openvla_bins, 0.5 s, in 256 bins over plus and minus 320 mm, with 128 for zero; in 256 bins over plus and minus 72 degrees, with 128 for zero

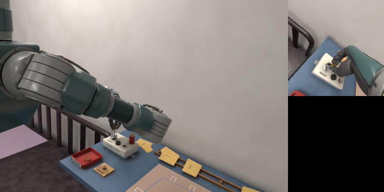R -151 159 1018, -10 95 30, 54 -20 82, 8, tips 15 34 124, 24 56 126, 7 57 125, -10 41 59, -21 40 54. Base. Camera 1471, 11 -95 -29

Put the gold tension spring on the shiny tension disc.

127 130 128 128 128 128 0 128 128 128 128 128 128 128 128 128 128 128 128 128 128 128 128 128 128
